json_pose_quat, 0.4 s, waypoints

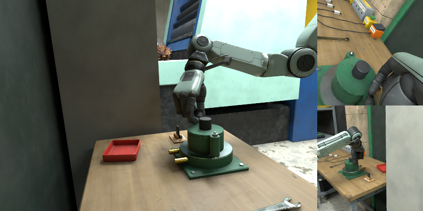R 697 36 914, -7 7 -99, 68 73 0, 1, tips 22 41 129, 24 68 131, 8 54 76, -14 52 67. Camera 896 643 1110, -14 -97 -21, -99 15 -5
{"arm": {"position": [0.697, 0.036, 0.914], "rotation": [0.048, -0.366, -0.929, -0.019], "gripper": 0.001, "thumb": [0.022, 0.041, 0.129], "index": [0.024, 0.068, 0.131], "middle": [0.008, 0.054, 0.076], "ring": [-0.014, 0.052, 0.067]}}

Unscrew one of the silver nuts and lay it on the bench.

{"arm": {"position": [0.697, 0.036, 0.913], "rotation": [0.046, -0.407, -0.912, -0.022], "gripper": 0.002, "thumb": [0.022, 0.040, 0.129], "index": [0.024, 0.069, 0.131]}}
